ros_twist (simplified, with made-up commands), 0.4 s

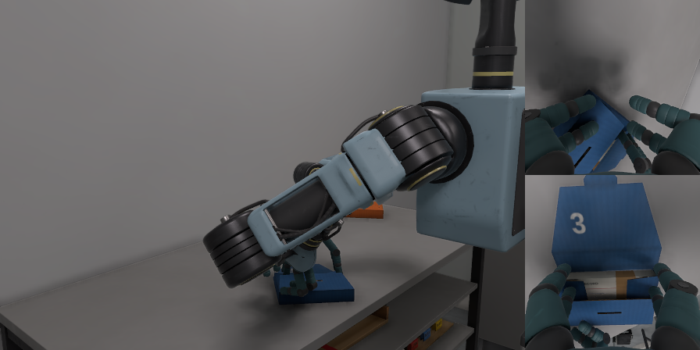R 451 -37 34, -9 8 -99, -69 -72 0, 110, tips 19 -63 131, 19 63 131, -19 62 131, -19 -63 131. L 446 91 39, 54 6 -84, 84 10 54, 36, tips 19 26 110, 19 -26 111, -19 -25 110, -19 26 111. Base. Camera -268 865 496, 68 -70 -20, -72 -70 -1

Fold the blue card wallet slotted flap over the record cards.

right_twist: {linear: {x: 0.000, y: 0.000, z: 0.000}, angular: {x: 0.00, y: 0.00, z: 0.00}}
right_gripper: {position: 0.110}
right_thumb: {thumb_x: 0.000, thumb_y: 0.000, thumb_z: 0.000}
right_index: {index_x: 0.000, index_y: 0.000, index_z: 0.000}
right_middle: {middle_x: 0.000, middle_y: 0.003, middle_z: -0.002}
right_ring: {ring_x: 0.000, ring_y: 0.000, ring_z: 0.000}
left_twist: {linear: {x: -0.001, y: 0.000, z: -0.008}, angular: {x: 0.01, y: 0.00, z: 0.01}}
left_gripper: {position: 0.036}
left_thumb: {thumb_x: 0.000, thumb_y: 0.000, thumb_z: 0.000}
left_index: {index_x: 0.000, index_y: 0.000, index_z: 0.000}
left_middle: {middle_x: 0.000, middle_y: -0.012, middle_z: 0.005}
left_ring: {ring_x: 0.000, ring_y: 0.000, ring_z: 0.000}
cmd_vel: {linear: {x: 0.000, y: 0.000}, angular: {z: 0.000}}
